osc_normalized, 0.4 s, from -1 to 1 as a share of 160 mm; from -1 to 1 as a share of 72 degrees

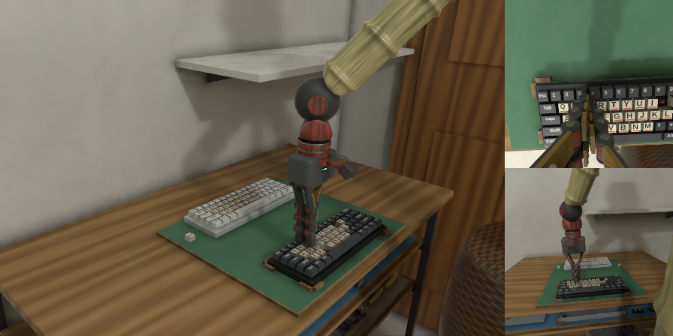R 363 348 63, 0 0 -100, 18 -98 0, 0. Camera -173 912 512, 73 -57 -37, -61 -79 2

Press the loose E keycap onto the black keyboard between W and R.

[-0.004, -0.003, -0.084, 0.000, 0.000, 0.000, 1.00]
